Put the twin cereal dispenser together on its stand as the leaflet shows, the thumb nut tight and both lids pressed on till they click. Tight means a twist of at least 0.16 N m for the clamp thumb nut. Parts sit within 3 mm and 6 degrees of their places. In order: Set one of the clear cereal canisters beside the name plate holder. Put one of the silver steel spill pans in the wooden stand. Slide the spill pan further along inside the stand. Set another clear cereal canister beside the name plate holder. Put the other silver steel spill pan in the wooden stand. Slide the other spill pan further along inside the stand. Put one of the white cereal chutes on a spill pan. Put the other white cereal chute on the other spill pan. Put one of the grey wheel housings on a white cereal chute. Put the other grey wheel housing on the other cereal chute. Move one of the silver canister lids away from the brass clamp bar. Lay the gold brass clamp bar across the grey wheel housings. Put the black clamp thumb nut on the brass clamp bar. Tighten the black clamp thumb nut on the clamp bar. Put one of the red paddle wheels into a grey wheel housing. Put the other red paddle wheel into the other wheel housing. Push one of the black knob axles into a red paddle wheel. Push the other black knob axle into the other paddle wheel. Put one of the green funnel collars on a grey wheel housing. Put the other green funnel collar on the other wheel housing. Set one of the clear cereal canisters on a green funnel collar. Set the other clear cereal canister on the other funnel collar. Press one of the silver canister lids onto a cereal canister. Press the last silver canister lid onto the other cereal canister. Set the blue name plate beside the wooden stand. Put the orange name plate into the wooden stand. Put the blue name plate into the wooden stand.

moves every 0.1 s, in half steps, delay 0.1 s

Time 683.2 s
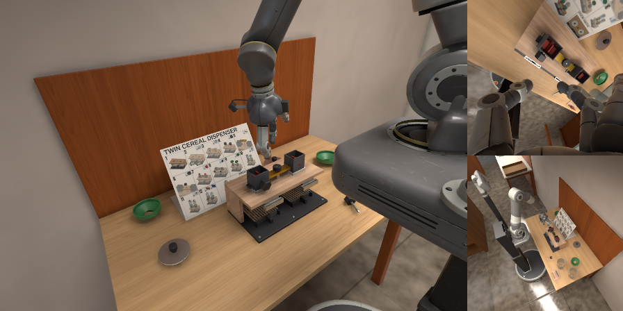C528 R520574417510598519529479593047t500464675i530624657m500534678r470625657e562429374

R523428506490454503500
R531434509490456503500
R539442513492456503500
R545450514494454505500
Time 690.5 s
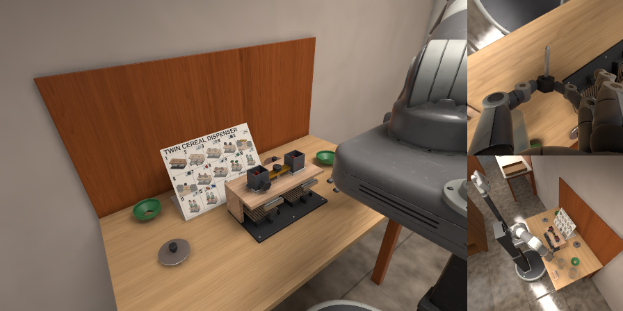C528 R607639440464593493407464495029t500473675i530600675m500525677r470599674e644482426

R485408491466542481500e382406504
R472430504470548477500e380430506
R467450513476550474500
R463460517482554473500
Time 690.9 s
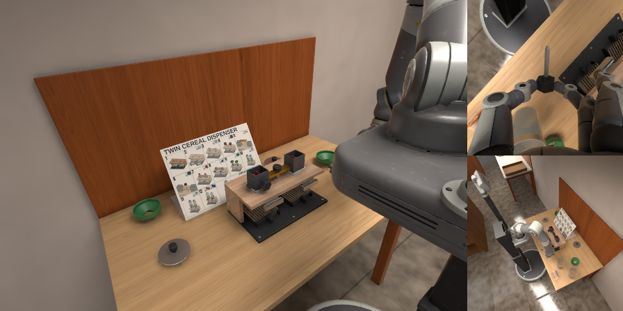C528 R604621438474595483407480531029t500473675i530599675m500525677r470595676e621461425

R461462517486554473500
R461464515490554475500
R461466513496556474500
R461468509500556476500
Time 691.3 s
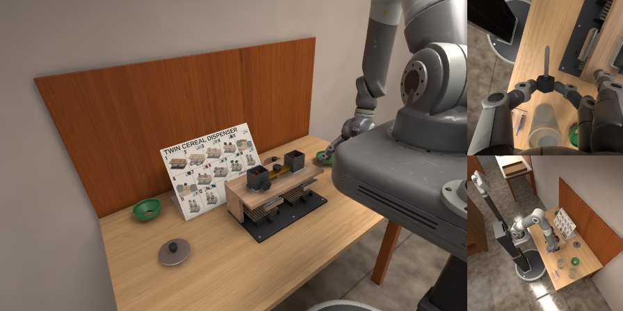C528 R596613442486598483427501569029t500473675i530599675m500525677r470595676e596453425

R460470507504554478500
R462474505506552479500
R464478503508552481500
R464480499510552481500
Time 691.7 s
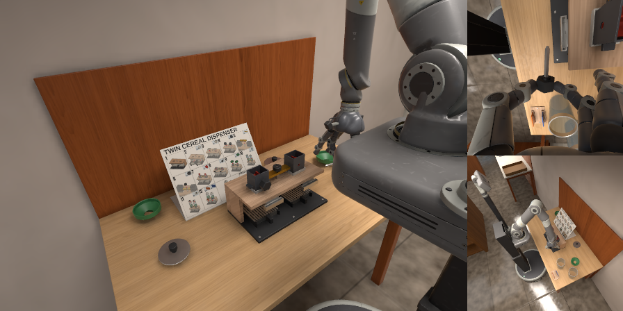C528 R587607443496600491463507592029t500473675i530599675m500525677r470595676e576447417

R463484495513548483500
R463486493515546487500
R463490489515548489500
R461492485517550488500
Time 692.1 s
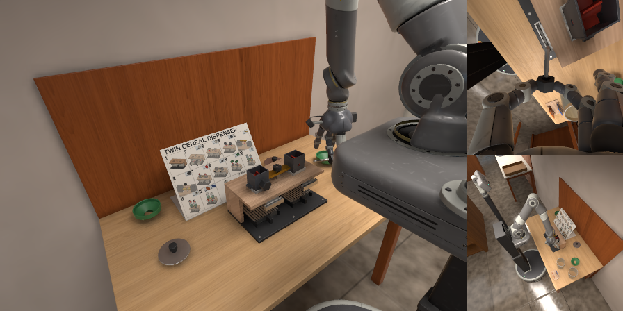C528 R579603443506600501501499600029t500473675i530599675m500525677r470595676e560444408

R458496480519550488500
R458500476521550490500e427506442
R460504477523550490500e429512442
R462508479521552492500e423522441
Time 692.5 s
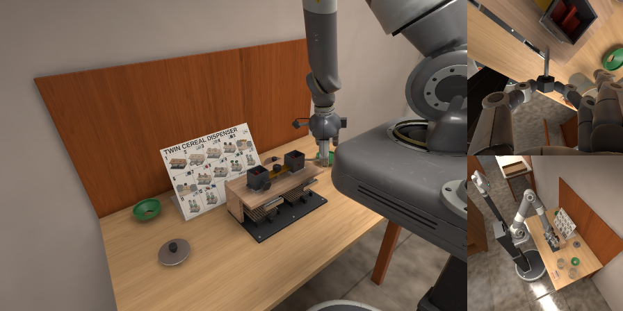C528 R571602439515598510534486593029t500473675i530599675m500525677r470595676e544444395

R462512479522552494500e416534435
R468520483524554494500e410548436
R477528486524554494500e408564440
R487540491516538497500e433560474
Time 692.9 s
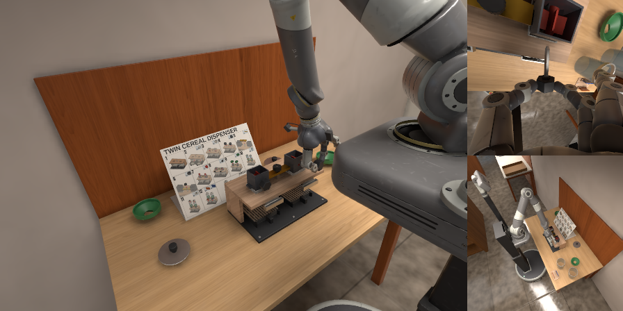C528 R564605435526595518567469568029t500473675i530599675m500525677r470595676e525452382

R496546498508518499500e470544519
R502532502
R500512500
R498500498
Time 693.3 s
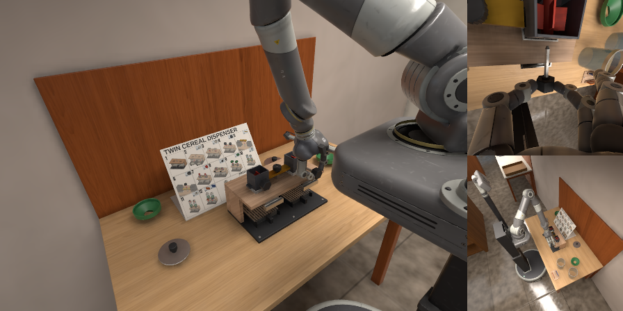C528 R562614434531593520577463551029t500473675i530599675m500525677r470595676e516462381

hold
hold
hold
hold
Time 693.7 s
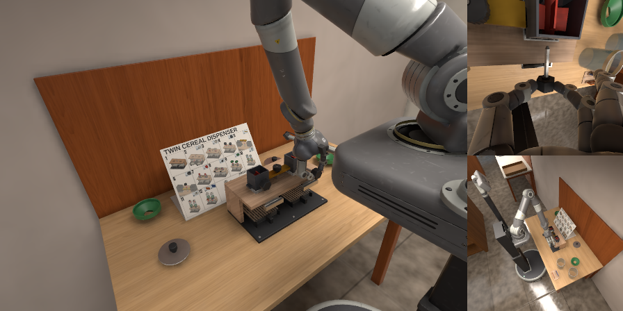C528 R562614434531593520577463552029t500473675i530599675m500525677r470595676e516462382

hold
R498500504500502500500
R499500508498502500500
R497500510
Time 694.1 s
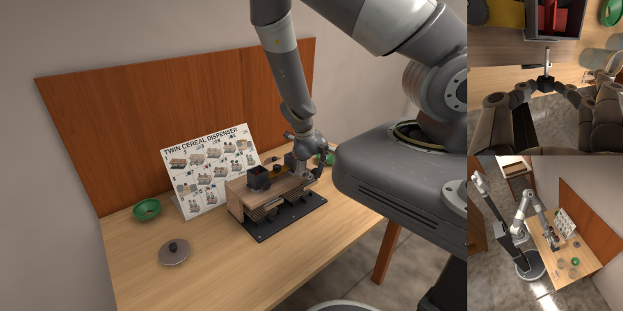C528 R562614434531593520578463551029t500473675i530599675m500525677r470595676e516462381

R495500510
R495502508
R495500508500502498500
R495500510
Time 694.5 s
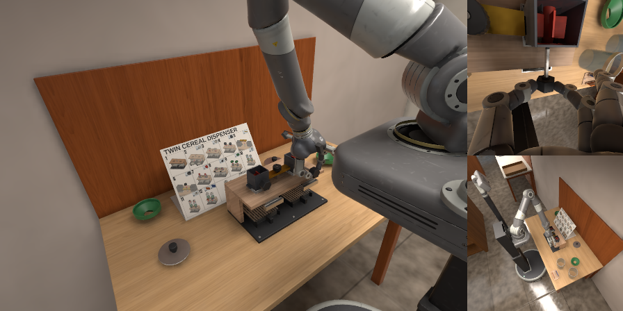C528 R561614436531593519578464551029t500473675i530599675m500525677r470595676e515464381

R493500509500500500500
R495500508
R495498510
R493500509
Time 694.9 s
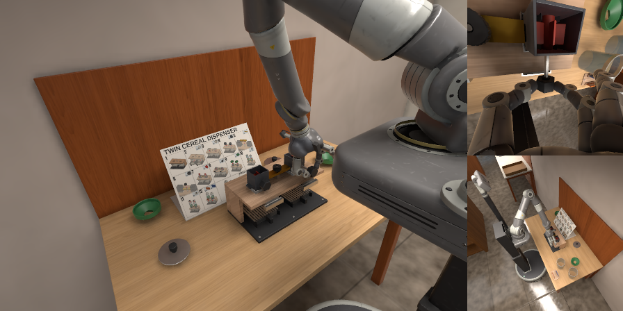C528 R560614438531593519578463551029t500473675i530599675m500525677r470595676e512466380

R495500508
R495500508
R495500508
R493500509
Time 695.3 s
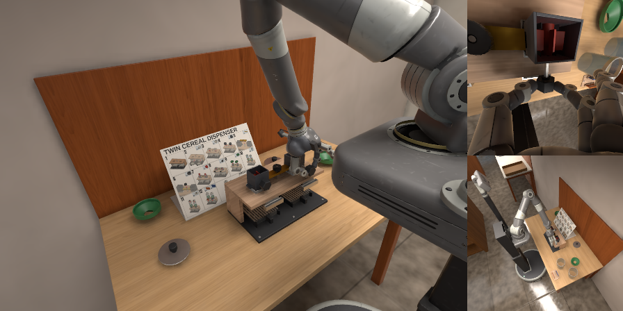C528 R558614440531593519578463551029t500473675i530599675m500525677r470595676e511467379

R493500509
R495500508
R495500508
R495498510
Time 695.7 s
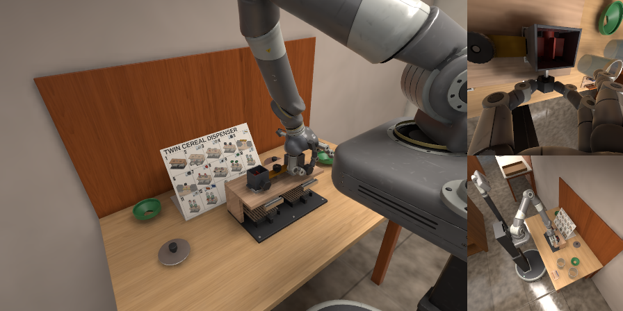C528 R557614442531593519578463551029t500473675i530599675m500525677r470595676e511468379

R495498510
R493500509
R493500509
R495500508
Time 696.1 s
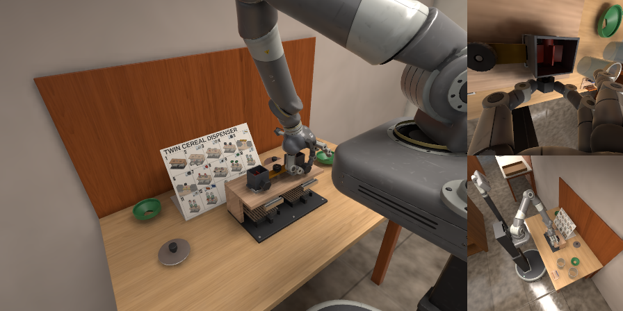C528 R555614444531593519578463551029t500473675i530599675m500525677r470595676e510470379

R495500508
R495500508
R495500508
R495500508
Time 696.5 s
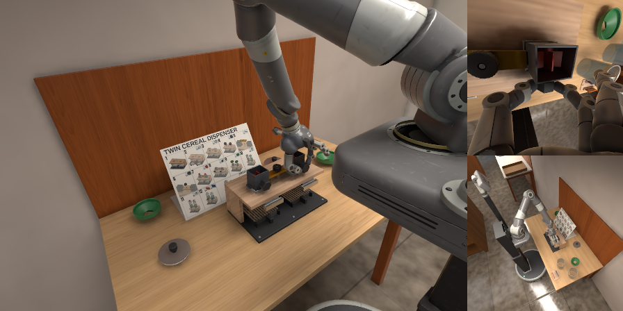C528 R554614446531593519578463551029t500473675i530599675m500525677r470595676e509471379

R495500508
R497500506
hold
hold
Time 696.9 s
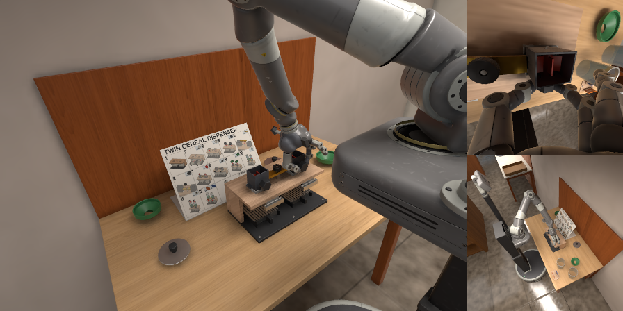C528 R553614448532593519578463551029t500473675i530599675m500525677r470595676e508472379

R500498500t500515495i500499500m500477492
R498498500t500506498m500490497
R498498500t500499500i500501500m500501500
R500498500t500498500i500501500m500501500
R500496500t500497500m500502500
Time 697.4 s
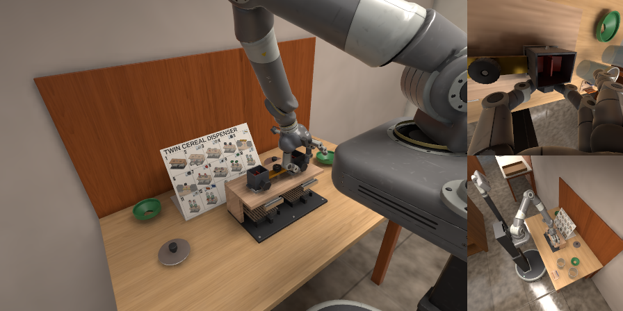C528 R553614448531593519578463551031t500472675i530598675m500526678r470595676e508472378

R500496498t500496500m500503500
Rt500494500i500510494m500506500r500512494
R502498498i500514491r500520489
R509500489i500515490r500520488
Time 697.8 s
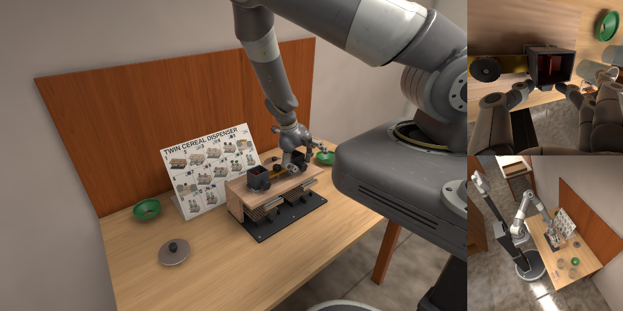C528 R553613448531593519578463551039t500468675i530601674m500530678r470597675e508471378

R518502478t500498501i500514490r500516489
R522500474i500512490r500511491
R518496476i500509493r500507494
Rr500504496
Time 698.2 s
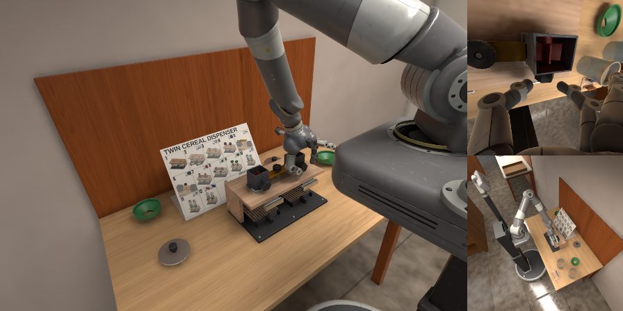C528 R556613443531593519578463551046t500464676i530620660m500534678r470621660e510469378

R502500496i500503498
hold
Rr500501499
R502496500t500496500m500504500
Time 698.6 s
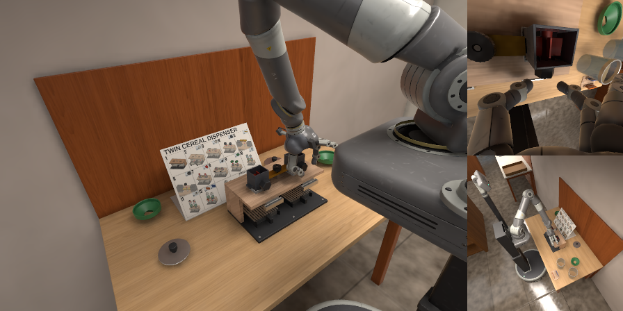C528 R557613442531593519578463551046t500464676i530624658m500534678r470624657e511467378

R502474502498500502500t500487500m500513500
R505448508498498504500t500479500m500520500
R514424525497496506500t500474500m500525500
R526412544493496509500t500473500m500527500
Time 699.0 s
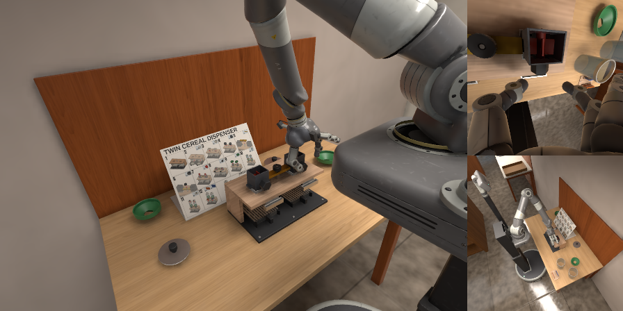C528 R558605443529594518578466552075t500450676i530624658m500548678r470624657e514463376

R542426571491496509500t500478500m500522500
R556450591493496509500t500484499e550478572
R561476599493498507500e540502587
R557496597495498506500e538516595
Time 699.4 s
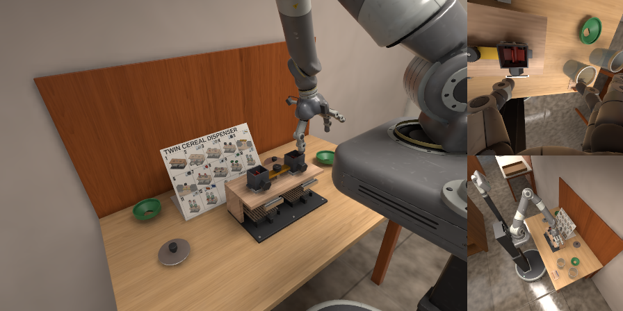C528 R566591457522596514578473556123t500427677i530624658m500573678r470624657e526452384

R556512593495496506500t500499500e543524601
R556524591495496508500e547530602
R556538591497496508500
R554550592497496508500
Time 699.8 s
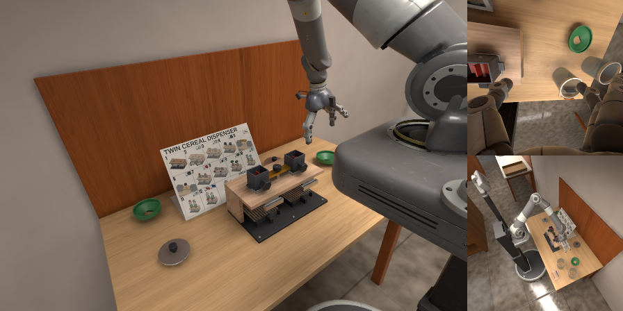C528 R580594480516598509578481560127t500424676i530623658m500574678r470624657e535458407

R552562590497496508500
R550572586497496510500
R547578582497498510500
R545582578499498508500
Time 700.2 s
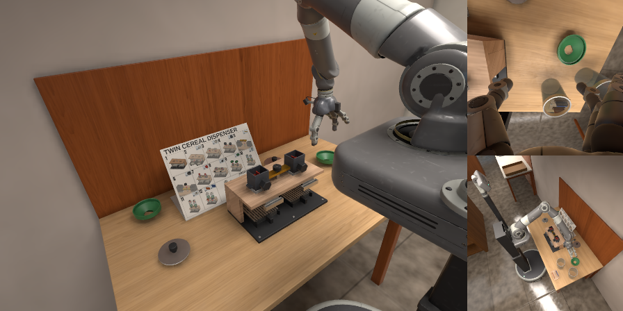C528 R591609500510599505577489563127t500424676i530623658m500574678r470624657e548472429

R543584575499496508500
R542586573499496510500
R542586573499496510500
R540584571499496508500
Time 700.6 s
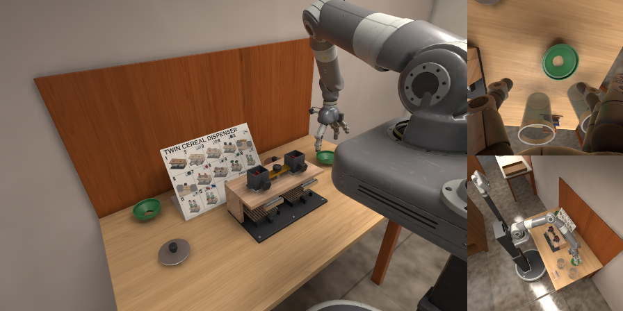C528 R601628516504600501576497565127t500424676i530623658m500574678r470624657e563494445

R529572552501498506500
R512556527
R503534512504500502500
R498514504
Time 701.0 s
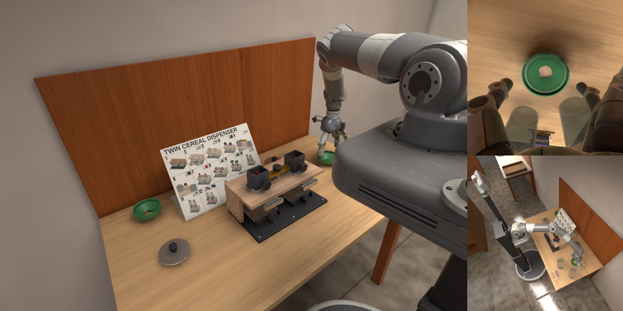C528 R607641525500600499575501566127t500424676i530623658m500574678r470624657e576515451

hold
hold
hold
R498504500
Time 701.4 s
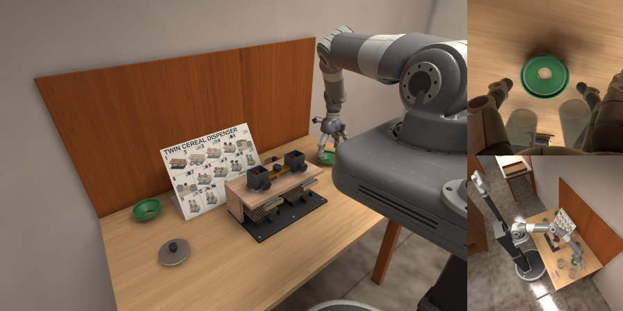C528 R607643526500600500575500566127t500424676i530623658m500574678r470624657e576516452

R498520500
R496536500
R496538500
R498534500
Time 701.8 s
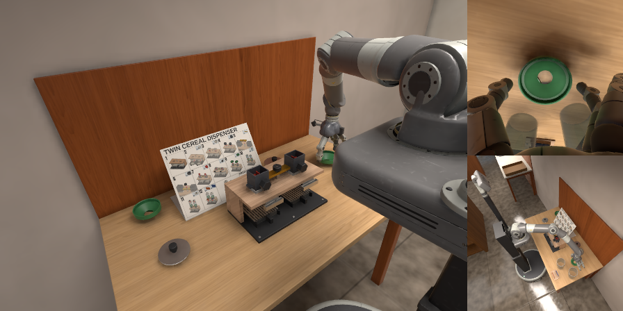C528 R606648526500600500575500566127t500424676i530623658m500574678r470624657e577519452

R500518500
hold
R500498500502500502500
R500500500
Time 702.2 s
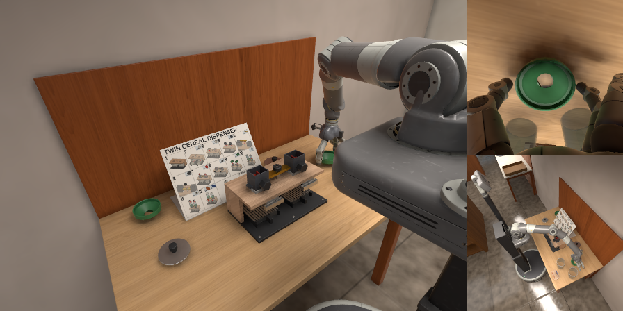C528 R606651526500600501575500566127t500424676i530623658m500574678r470624657e578523452

hold
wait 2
Rt500505500m500496500
hold
Rm500496500
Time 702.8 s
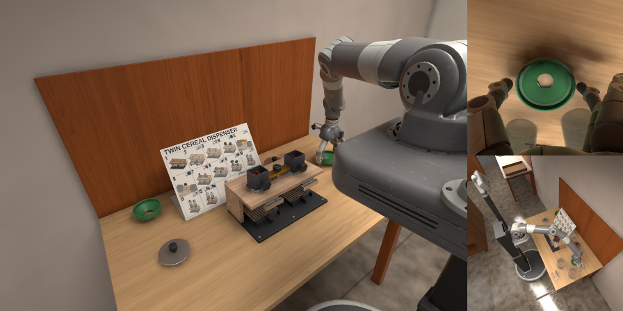C528 R606652526499600501575500566126t500424676i530623658m500574678r470624657e578523452

Rt500503500m500496500
Rm500495500
Rt500502500
Rt500503500m500495500
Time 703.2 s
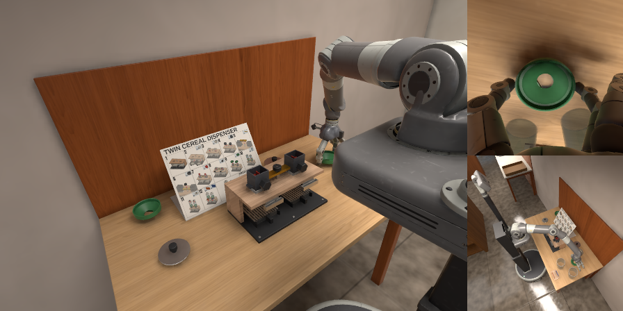C528 R606651526499600501575500566116t500429676i530623658m500568678r470624657e578523452

Rt500503500m500495500
Rt500503500m500495500
Rt500504500m500495500
Rt500503500m500494500r500500501
Rt500511501i500498502m500481500r500496503
Rt500520501i500494505m500468498r500493506
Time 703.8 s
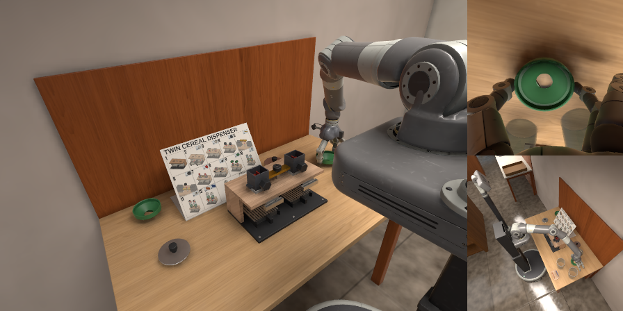C528 R606652526499600501575500566108t500432676i530623658m500563678r470625657e578523452

Rt500523500i500491508m500464497r500493506
R498488496500498500500t500526500i500491507m500463496r500492506
R493464491500496500500t500526499i500492506r500492506e480464498
R480438478500490500500i500494504r500492506
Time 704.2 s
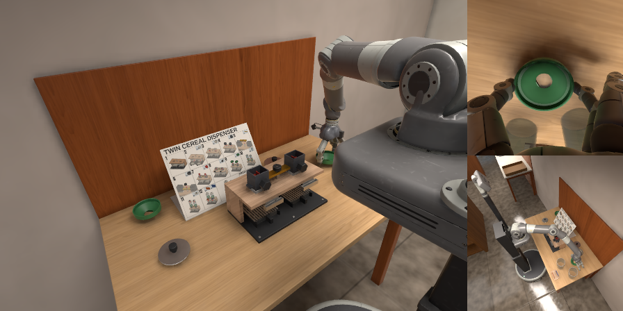C528 R606651526499600501574500567105t500433676i530615665m500561678r470617663e578522452

R464420457500482500500r500492505
R453412444500474500500r500492505
R449408440498472500500i500502499r500492505
R448408438498472498500r500492505
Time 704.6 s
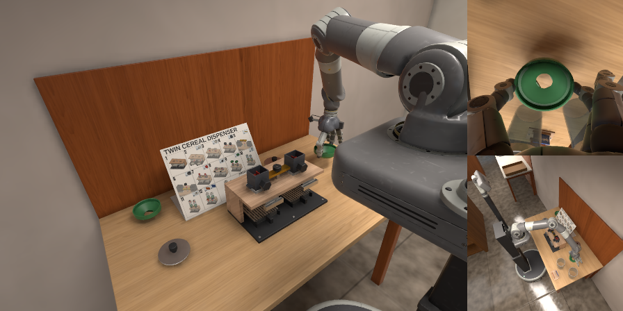C528 R599635518499600502565499576104t500434676i530605672m500561678r470607670e569500448

R448408436498472498500r500492504
R444412433496472500500
R442418431496470500500
R437426427498470500500r500497501
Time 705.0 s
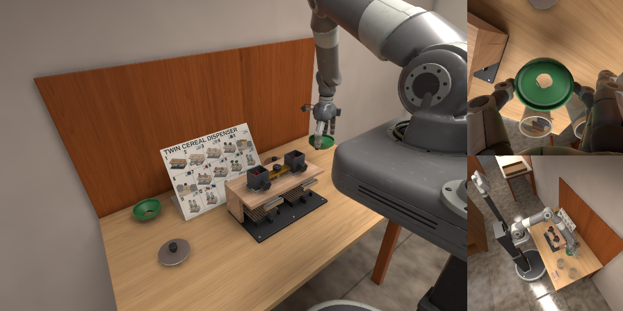C528 R589617505499600503550498587104t500434676i530606671m500561678r470598675e562476437

R433434424498470498500
R431442418496470498500
R428452416496470500500e472440428
R426462414498470500500e474446428
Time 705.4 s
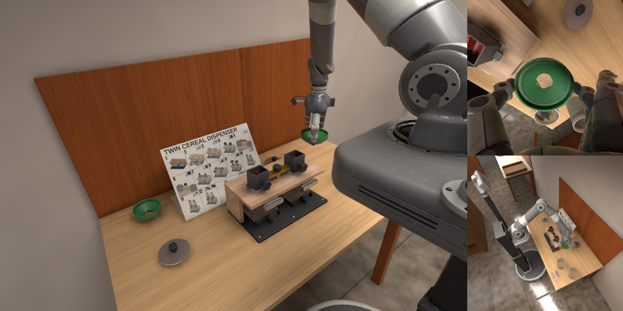C528 R573600487499600502526498597104t500434676i530607671m500561678r470595676e556457421

R422470410498470498500
R422478410498472498500
R426488414498474500500
R442504433496480500500
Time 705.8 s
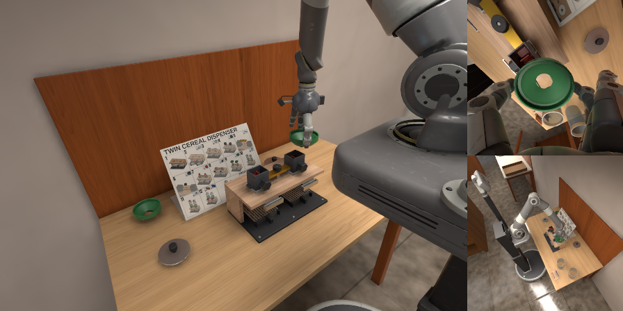C528 R557593467499600502503498600105t500433676i530607671m500561678r470595676e551446405

R469524465498490500500
R489528489498496500500
R498514498
hold
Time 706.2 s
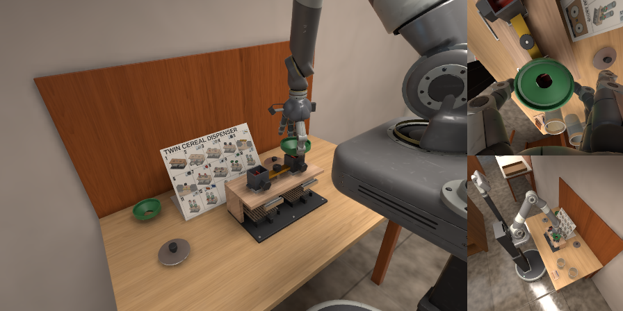C528 R548597458499600501493499600105t500433676i530607671m500561678r470595676e549445402

hold
hold
hold
hold
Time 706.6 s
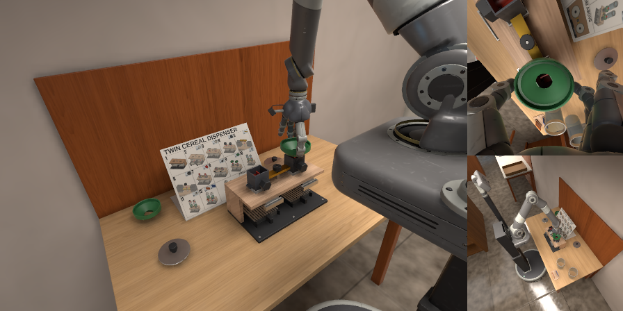C528 R548597457499600501493499600105t500433676i530607671m500561678r470595676e549445402

hold
R500502504502498500500
R499504506
R498508504502498498500
R500512502
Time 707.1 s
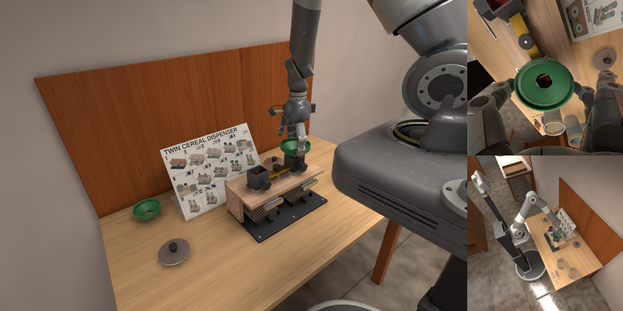C528 R548597458499600502492498600105t500433676i530607671m500561678r470595676e549446403

R500514500
R502514498
hold
hold
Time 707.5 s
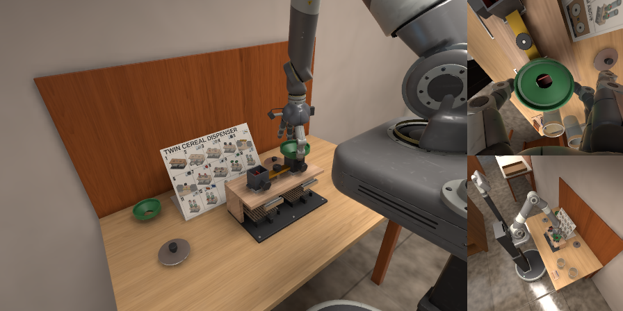C528 R548600458500600502492498600105t500433676i530607671m500561678r470595676e547447404

hold
R500504500t500518501m500471498
Rt500506500i500501500m500490500
Rt500499500m500501500
R500502498t500498500m500502500
R500500500t500497501m500503501
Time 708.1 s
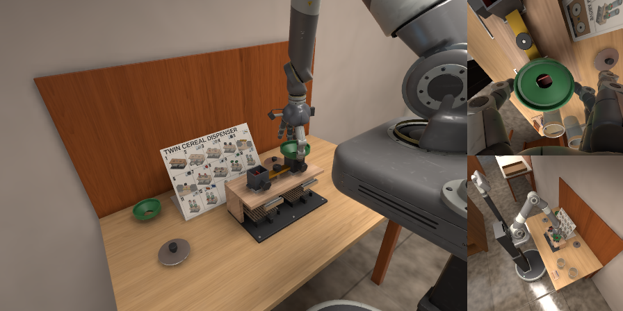C528 R548600458500600502492498600106t500433675i530606671m500562678r470595676e547448405

R500494500t500496501i500499501m500503500
R500472500t500492501i500508494m500510500r500514493
R500450500t500493500i500512491r500520489
R502444500t500496500i500512491m500506500r500522486
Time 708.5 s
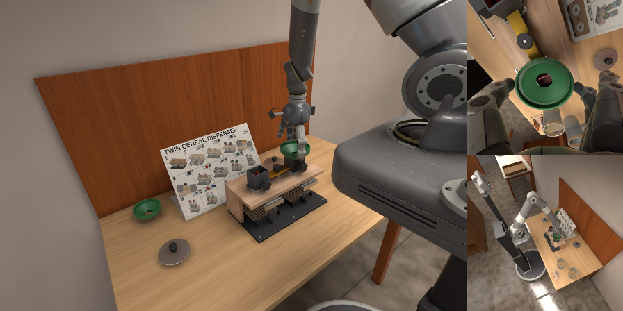C528 R548598458500600502492498600117t500427676i530609670m500568678r470597675e548446403

R500452500t500500499i500511491r500516489
R500472500i500506495r500511491
Ri500505496r500506495
Ri500505496r500502498
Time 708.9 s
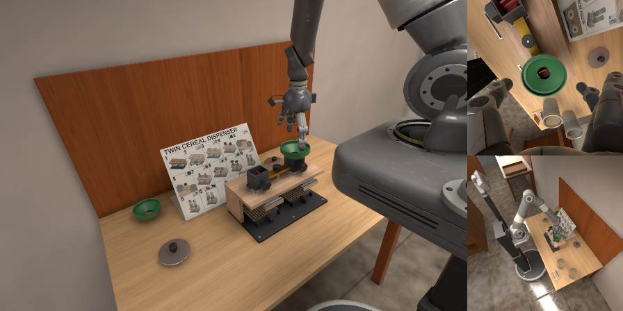C528 R548588458500600503492497600127t500424676i530617663m500574678r470620661e551441396

Rt500499500
Ri500505496r500505496
hold
Rr500503497 B504500500
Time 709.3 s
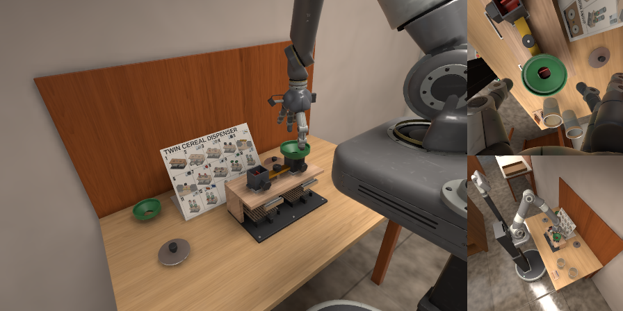C528 R548588458500600502492498600127t500424675i530622660m500574678r470622660e551441396

Ri500503497 B516500500
B531500500
B543500501
B550500501
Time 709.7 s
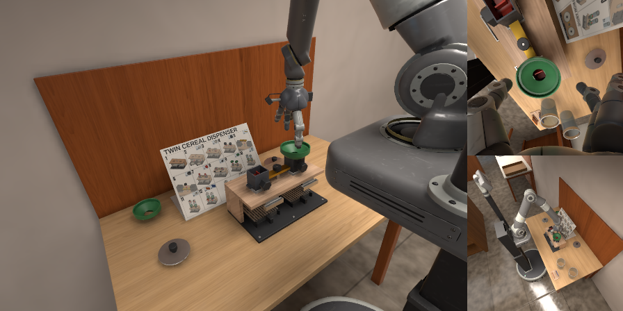C528 R546587461500600503492497600128t500423675i530623659m500574678r470625657e547441402

B551500501
B546500501
B536500500
B521500500
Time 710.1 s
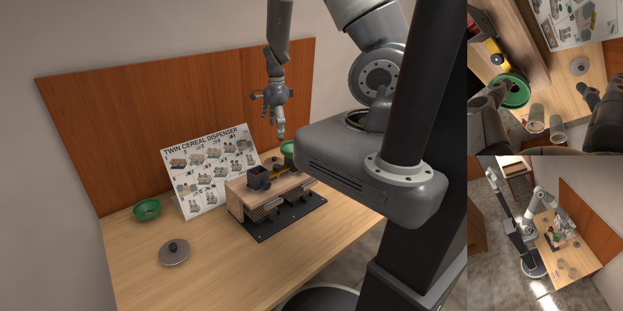C528 R532588482500600502491498600128t500423676i530622659m500574678r470625657e535441420

hold
hold
hold
hold
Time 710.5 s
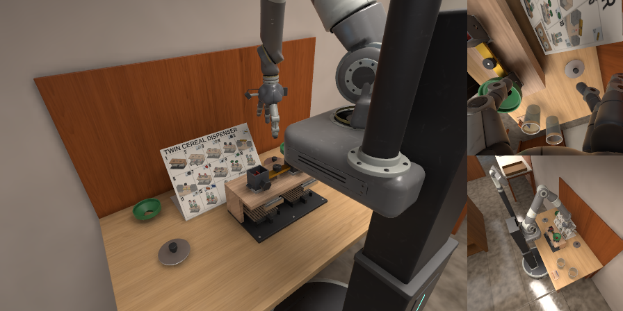C528 R529588486500600502491498600128t500423676i530622659m500574678r470625657e532441424

hold
hold
hold
hold
